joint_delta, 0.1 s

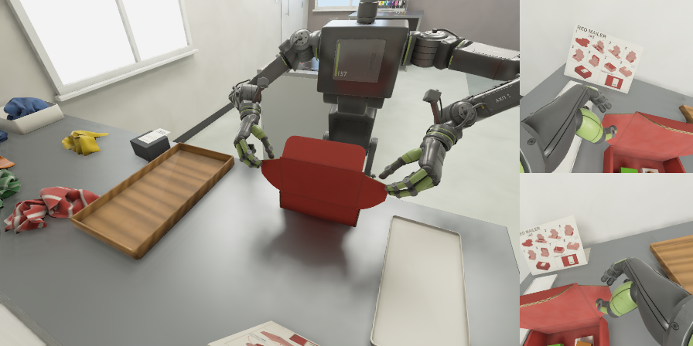R joints 41 43 -34 105 44 -56 81, 593 -165 1049, 29 72 -63, 92 -38 -1, 35, tips 15 22 124, 24 71 125, 6 72 125, -10 40 66, -22 39 59. L joints 87 57 -99 105 38 -29 121, 593 155 1054, 29 -74 -61, -93 -37 0, 35, tips 15 -22 124, 23 -72 125, 6 -72 125, -10 -40 66, -21 -39 60. Torso joints 470. Base. Camera 1137 88 1450, -72 -35 -60, -40 91 -6

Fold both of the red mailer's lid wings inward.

R497475489490469504509495t500504500i500497499m500497499r500500500l501499499 L474479518494463483529497t500499500i500501500m500501500r500500500l500500500 B500500500
